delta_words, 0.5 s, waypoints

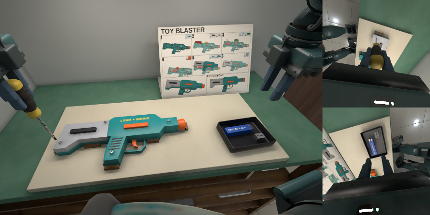R 279 239 317, 0 100 0, 13 0 -99, 30. L -310 222 266, 1 100 1, -17 -1 99, 29. Base. Head -19 43. Camera 460, 0 68 73, 100 0 0

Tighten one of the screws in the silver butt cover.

R right 0 L right 6 down 16 away 1 cw 3 close 28 B500500500
